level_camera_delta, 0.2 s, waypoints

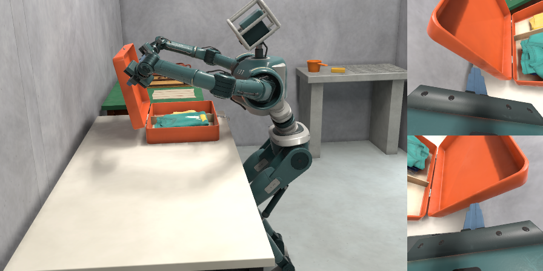R -352 399 2540, -48 39 -79, -59 -81 -5, 0. L -321 393 1980, -52 48 71, 73 68 7, 0. Base. Camera 688, -1 31 95, 100 3 0

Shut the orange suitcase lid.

R480493494499500501501 L479495507500504504501 B500500500
